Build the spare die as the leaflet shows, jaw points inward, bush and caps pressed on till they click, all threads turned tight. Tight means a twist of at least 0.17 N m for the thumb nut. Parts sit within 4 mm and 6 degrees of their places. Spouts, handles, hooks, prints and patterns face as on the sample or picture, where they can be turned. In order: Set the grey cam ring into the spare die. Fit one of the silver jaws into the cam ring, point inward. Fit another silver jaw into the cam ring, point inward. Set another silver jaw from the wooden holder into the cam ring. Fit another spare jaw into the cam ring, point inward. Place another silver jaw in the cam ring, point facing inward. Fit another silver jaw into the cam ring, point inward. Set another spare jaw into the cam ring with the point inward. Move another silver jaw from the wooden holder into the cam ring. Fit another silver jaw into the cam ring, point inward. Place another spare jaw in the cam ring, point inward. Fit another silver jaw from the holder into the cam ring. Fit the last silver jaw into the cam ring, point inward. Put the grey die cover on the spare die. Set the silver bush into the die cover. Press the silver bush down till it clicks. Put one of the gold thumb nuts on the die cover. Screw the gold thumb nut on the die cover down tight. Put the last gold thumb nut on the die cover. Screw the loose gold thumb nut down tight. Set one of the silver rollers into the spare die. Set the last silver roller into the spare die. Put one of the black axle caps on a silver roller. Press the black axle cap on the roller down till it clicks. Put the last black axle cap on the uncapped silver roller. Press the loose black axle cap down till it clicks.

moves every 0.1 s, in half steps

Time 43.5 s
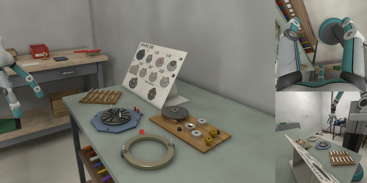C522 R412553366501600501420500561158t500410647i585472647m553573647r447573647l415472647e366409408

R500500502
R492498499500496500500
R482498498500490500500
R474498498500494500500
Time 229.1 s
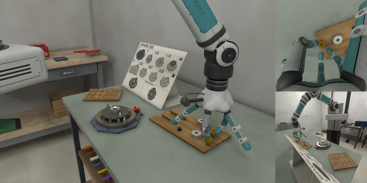C522 R553593391500600500563500578033t500476646i613464629m515520647r485520647l387463629e486455378

hold
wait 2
R496498500
R494496501
hold
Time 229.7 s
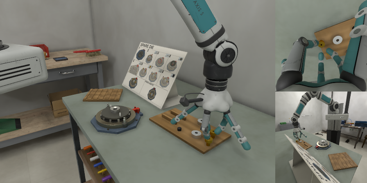C522 R553593391500600500563500578033t500476646i613464629m515520647r485520647l387463629e485455378

hold
hold
R498516500
R498532500
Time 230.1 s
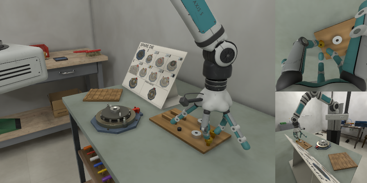C522 R553594391500600500563500578033t500476646i613464629m515520647r485520647l387463629e486456378

R496532500
R498518498
R498508498
hold
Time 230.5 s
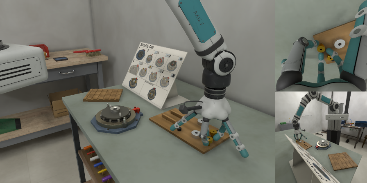C522 R553600391500600500563500578033t500476646i613464629m515520647r485520647l387463629e487460378

hold
R496498500t500501500m498499500r501498500
Rt500505500m497496500r503496500
Rt500508500m497496500r504495500
Rt500505500m497495500
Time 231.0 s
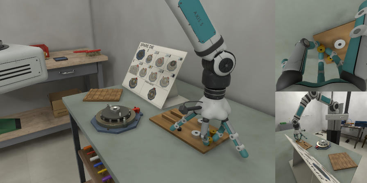C522 R553600391500600500563500578026t500480646i613464629m512517647r487517647l387463629e487460378

Rt500505500m497495500r504495500
Rt500499500m496495500r502497500
Rt500505497i499500501m497497497r503496497l501501501
Rt500510494i496501503m495494495r505493495l504501504
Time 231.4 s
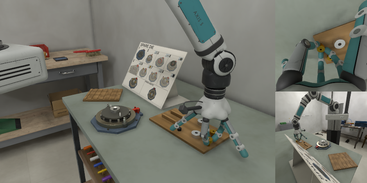C522 R553600391500600500563500578020t500482647i613464629m511514647r489514647l388464630e487460378

R496496500t500515492i494502505m494492493r507492493l507502506
R494484503i494502505l506502505
R483470511i494502505l506502505
R460462525t500512494i494502505r507491495l506502505
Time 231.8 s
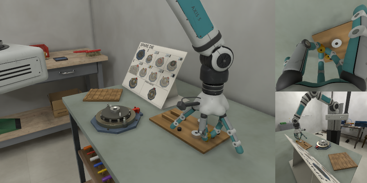C522 R550596393500600500563500578019t500484646i605466636m511514646r489514646l395466636e486457379

R434464541i494502505l506502505
R422472550i494502504l506502504
R415482553i494502504r507491494l503501502
R415486553
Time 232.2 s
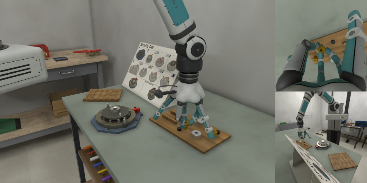C522 R534591404500600500563500578019t500484646i598468641m511514646r489514647l401468640e478446385

R415488553i495501503l503501502
R415488553
R415488553
R415488553
